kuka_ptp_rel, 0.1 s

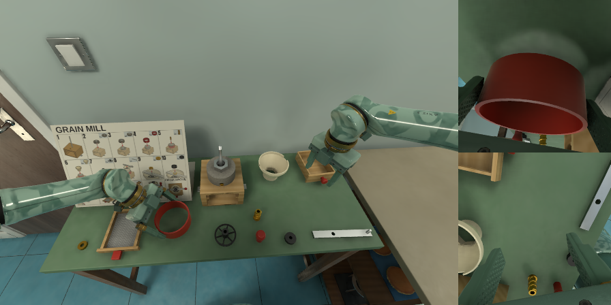R joints 89 58 -100 104 -123 91 80, 444 -305 980, -1 1 -100, -87 -49 1, 70. L joints 65 48 -99 88 -83 55 -99, 399 174 841, -16 -57 -81, 96 -27 0, 109. Torso joints 401. Base. Camera 126 -5 1437, 68 -5 -73, -7 -100 0

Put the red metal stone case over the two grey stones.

R: PTP_REL {A1 -0.01, A2 -0.01, A3 0.00, A4 -0.06, A5 0.02, A6 -0.02, A7 -0.04}
L: PTP_REL {A1 2.50, A2 0.76, A3 0.37, A4 3.29, A5 -1.41, A6 0.43, A7 5.15}
L: GRIP(70.0)
